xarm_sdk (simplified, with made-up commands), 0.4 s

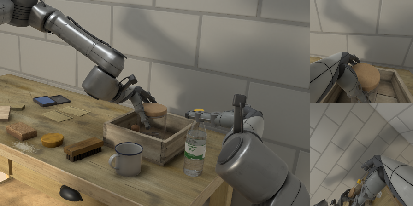R 620 -136 250, 6 100 -4, 100 -7 -6, 104, tips 9 -10 133, 25 112 135, 7 113 135, -11 113 131. L 730 258 86, 58 -28 -77, -61 -77 -18, 104, tips 9 11 133, 25 -121 129, 7 -100 136, -12 -92 132. Camera 125 -623 488, 54 78 -32, 83 -56 6
right.set_servo_cartesian([619.8, -136.3, 250.2, -124.2, -85.7, 30.4])
right.set_gripper_position(850)
right.move_thumb(8.8, -9.9, 133.1)
right.move_index(24.9, 112.2, 134.9)
right.move_middle(6.5, 112.7, 135.4)
right.move_ring(-11.4, 113.1, 131.4)
left.set_servo_cartesian([730.3, 258.3, 86.2, -167.1, -38.1, -46.1])
left.set_gripper_position(850)
left.move_thumb(8.7, 10.8, 132.8)
left.move_index(24.7, -121.3, 128.8)
left.move_middle(7.1, -99.6, 136.0)
left.move_ring(-12.2, -92.4, 132.3)

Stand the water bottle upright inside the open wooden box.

right.set_servo_cartesian([619.8, -136.2, 250.2, -124.7, -85.7, 30.9])
left.set_servo_cartesian([715.1, 266.5, 113.6, -167.1, -38.1, -46.1])
left.move_thumb(7.9, 17.5, 129.6)
left.move_index(24.7, -128.9, 123.7)
left.move_middle(6.2, -118.5, 132.2)
left.move_ring(-11.0, -112.9, 130.7)
